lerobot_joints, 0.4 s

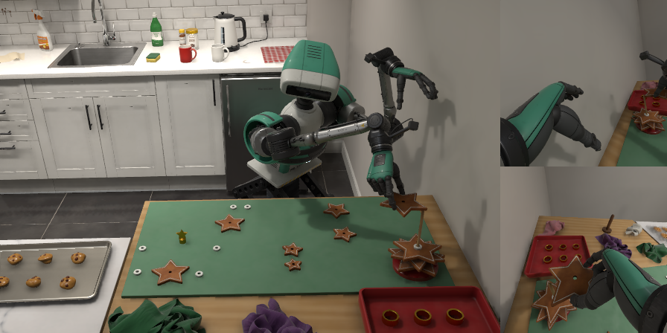R joints 130 35 -94 57 63 -90 98, 718 -345 251, 43 13 -89, 28 -96 0, 44, tips 16 8 124, 15 87 125, 6 45 63, -10 43 56, -22 42 51. L joints 94 -9 -16 102 10 -108 37, 547 3 391, 51 -38 -77, -84 -6 -53, 96, tips 15 12 123, 21 -106 124, 4 -106 125, -12 -107 122, -28 -104 102. Torso joints 167. Base. Camera 1372 -1542 1093, -63 60 -49, 70 71 -3
{"right_j1.pos": 130.2, "right_j2.pos": 35.1, "right_j3.pos": -94.0, "right_j4.pos": 56.6, "right_j5.pos": 62.8, "right_j6.pos": -90.2, "right_j7.pos": 98.1, "right_grip.pos": 46, "right_thumb_x.pos": 15.6, "right_thumb_y.pos": 7.5, "right_thumb_z.pos": 124.5, "right_index_x.pos": 15.1, "right_index_y.pos": 87.5, "right_index_z.pos": 125.3, "right_middle_x.pos": 6.3, "right_middle_y.pos": 45.3, "right_middle_z.pos": 62.9, "right_ring_x.pos": -10.1, "right_ring_y.pos": 42.8, "right_ring_z.pos": 56.0, "right_little_x.pos": -21.8, "right_little_y.pos": 41.9, "right_little_z.pos": 51.3, "left_j1.pos": 94.5, "left_j2.pos": -8.8, "left_j3.pos": -15.9, "left_j4.pos": 101.5, "left_j5.pos": 9.5, "left_j6.pos": -108.0, "left_j7.pos": 37.2, "left_grip.pos": 100, "left_thumb_x.pos": 15.2, "left_thumb_y.pos": 12.0, "left_thumb_z.pos": 123.1, "left_index_x.pos": 21.1, "left_index_y.pos": -105.7, "left_index_z.pos": 124.2, "left_middle_x.pos": 4.0, "left_middle_y.pos": -106.3, "left_middle_z.pos": 125.3, "left_ring_x.pos": -12.5, "left_ring_y.pos": -106.9, "left_ring_z.pos": 121.5, "left_little_x.pos": -28.1, "left_little_y.pos": -104.4, "left_little_z.pos": 102.2, "t1.pos": 166.8, "forward.pos": 0.0, "left.pos": 0.0, "turn_left.pos": 0.0}

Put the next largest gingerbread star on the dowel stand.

{"right_j1.pos": 129.7, "right_j2.pos": 35.0, "right_j3.pos": -94.0, "right_j4.pos": 55.6, "right_j5.pos": 62.3, "right_j6.pos": -88.9, "right_j7.pos": 97.4, "right_grip.pos": 30, "right_thumb_x.pos": 16.9, "right_thumb_y.pos": 26.6, "right_thumb_z.pos": 123.3, "right_index_x.pos": 16.1, "right_index_y.pos": 69.2, "right_index_z.pos": 125.1, "right_middle_x.pos": 6.3, "right_middle_y.pos": 44.6, "right_middle_z.pos": 62.6, "right_ring_x.pos": -10.6, "right_ring_y.pos": 42.3, "right_ring_z.pos": 56.5, "right_little_x.pos": -21.4, "right_little_y.pos": 41.7, "right_little_z.pos": 51.5, "left_j1.pos": 94.4, "left_j2.pos": -8.7, "left_j3.pos": -15.9, "left_j4.pos": 101.6, "left_j5.pos": 9.6, "left_j6.pos": -108.0, "left_j7.pos": 37.2, "left_grip.pos": 100, "left_thumb_x.pos": 15.1, "left_thumb_y.pos": 12.0, "left_thumb_z.pos": 123.1, "left_index_x.pos": 21.1, "left_index_y.pos": -105.7, "left_index_z.pos": 124.2, "left_middle_x.pos": 4.0, "left_middle_y.pos": -106.2, "left_middle_z.pos": 125.3, "left_ring_x.pos": -12.5, "left_ring_y.pos": -106.9, "left_ring_z.pos": 121.5, "left_little_x.pos": -28.1, "left_little_y.pos": -104.4, "left_little_z.pos": 102.2, "t1.pos": 166.9, "forward.pos": 0.0, "left.pos": 0.0, "turn_left.pos": 0.0}
